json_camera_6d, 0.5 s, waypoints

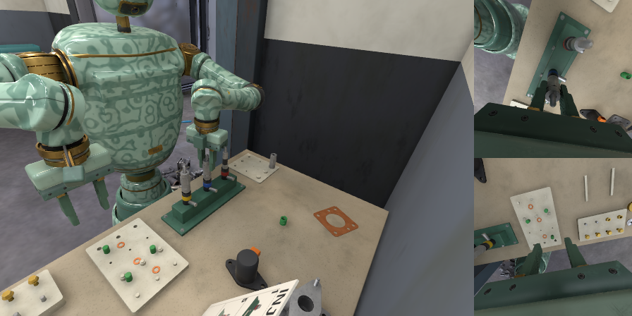R -286 101 447, -6 85 52, -63 38 -68, 45. L -91 21 704, -6 85 52, 89 28 -35, 25. Base. Camera 543, 6 -85 -52
{"right": {"position": [-0.286, 0.101, 0.447], "rotation": [0.778, 0.366, -0.511, -0.626, 0.380, -0.681], "gripper": 0.045}, "left": {"position": [-0.091, 0.021, 0.704], "rotation": [0.446, -0.444, 0.777, 0.893, 0.278, -0.354], "gripper": 0.025}, "base": [0.000, 0.000, 0.000]}

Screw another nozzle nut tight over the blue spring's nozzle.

{"right": {"position": [-0.286, 0.101, 0.448], "rotation": [0.778, 0.368, -0.510, -0.626, 0.378, -0.682], "gripper": 0.045}, "left": {"position": [-0.087, 0.020, 0.705], "rotation": [0.958, -0.100, 0.269, 0.281, 0.517, -0.809], "gripper": 0.040}, "base": [0.000, 0.000, 0.000]}
